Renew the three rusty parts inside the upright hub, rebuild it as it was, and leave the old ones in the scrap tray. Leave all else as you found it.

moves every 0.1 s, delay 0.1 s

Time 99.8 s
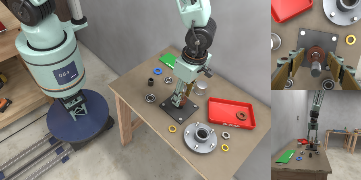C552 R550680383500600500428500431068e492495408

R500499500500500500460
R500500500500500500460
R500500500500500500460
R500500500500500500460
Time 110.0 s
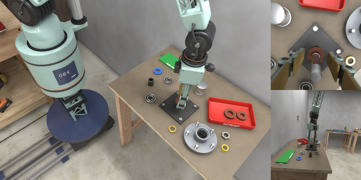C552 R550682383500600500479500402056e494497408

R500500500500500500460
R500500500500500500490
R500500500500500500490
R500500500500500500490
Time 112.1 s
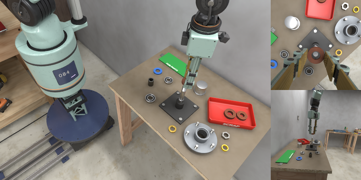C552 R553646382500600500479500402048e476479416

R541510492
R546521491
R544526492
R542530493
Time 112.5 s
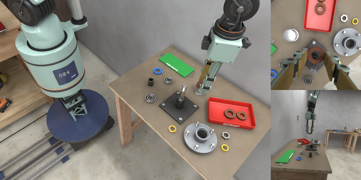C552 R571653379497600501479500402048e491492412

R541533492
R538535492
R535537493
R528537495
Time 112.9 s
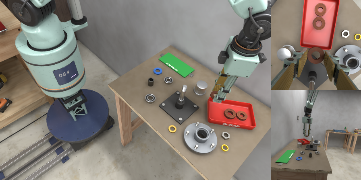C552 R588667376497600501479500402048e505508408

R521535496
R512526498
R505518500
R501509501
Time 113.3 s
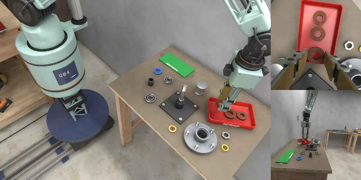C552 R594679375499600500479500402048e511517407

hold
R500500500
hold
R500503500
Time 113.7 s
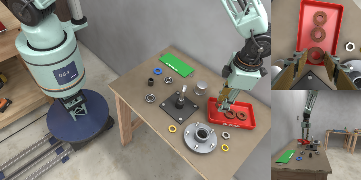C552 R594680375500600500479500402048e511517407

R500514500
R500526500
R500530500
R500526500
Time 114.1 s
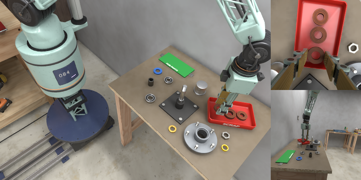C552 R594689375499600500479500402048e515523405

R500516500
R500508500
R500502500
hold
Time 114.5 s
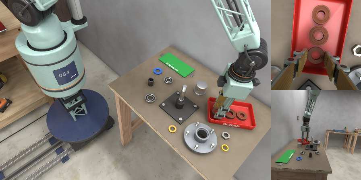C552 R594693375500600500479500402048e516525405

hold
hold
R500500500500500500512
hold
hold
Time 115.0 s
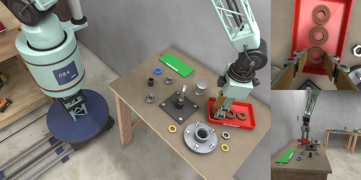C552 R594693375500600500479500402055e516525405

hold
R500496500
R500489500
R500479500
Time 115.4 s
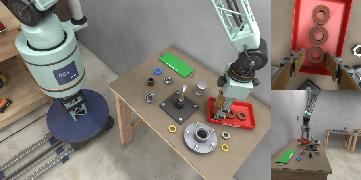C552 R594692375500600500479500402061e515524405

R500470500
R495466505500500500513
R487468514
R478474524
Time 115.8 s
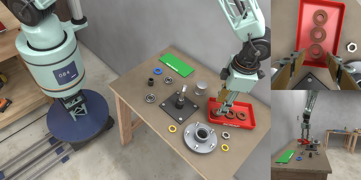C552 R592679376500600500479500402062e509513408

R469480533
R464485538
R462489540
R462493540
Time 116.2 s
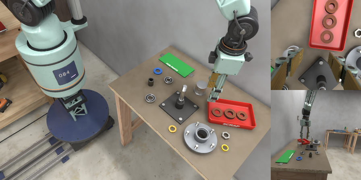C552 R579671391502600499479499402074e500498418

R462495540
R462496540
R461497540
R461499540
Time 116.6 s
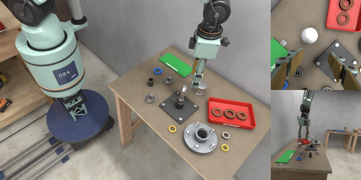C552 R562669408502600499479499402074e492488428

R462502540
R463503540
R462505540
R462507539
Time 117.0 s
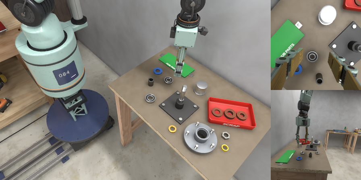C552 R545669426502600499479499402074e486481438

R463511539
R468516534
R476521526
R486523515
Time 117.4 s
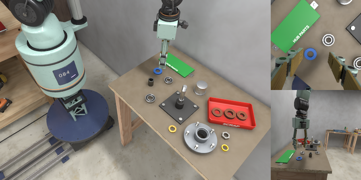C552 R530675441501600498479499402074e487481447

R494519506
R499512500
R500505499
hold
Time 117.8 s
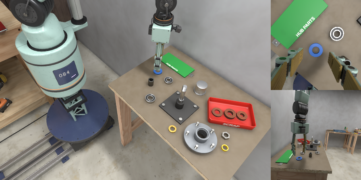C552 R528682444500600499479499402074e491485447

hold
R502509500500500500492
R503517500
R503522500
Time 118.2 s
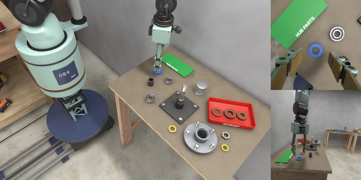C552 R528684444500600500479500402072e495488447

R501519500
R500517500
R499514500
R499509501
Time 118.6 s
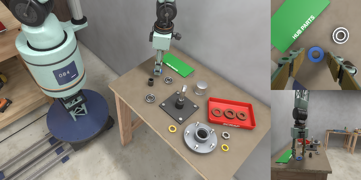C552 R529693444500600500479500402066e501494446

R500505500
hold
hold
hold
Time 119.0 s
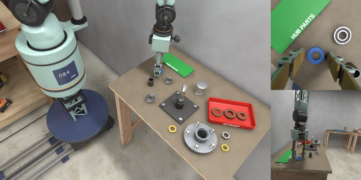C552 R528695444500600500479500402066e502495446

R500500500500500500460
R500500500500500500460
R500500500500500500460
R500500500500500500460
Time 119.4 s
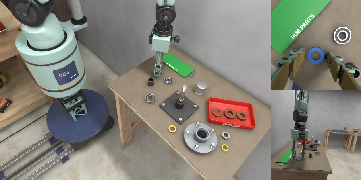C552 R528695444500600500479500402058e502495446

R500500500500500500460
R500500500500500500490
R500500500500500500490
R500500500500500500490
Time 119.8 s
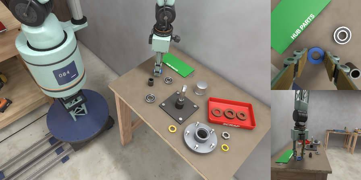C552 R528695444500600500479500402048e502495446

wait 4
R500490500
R500478500
R500465501
R501458499
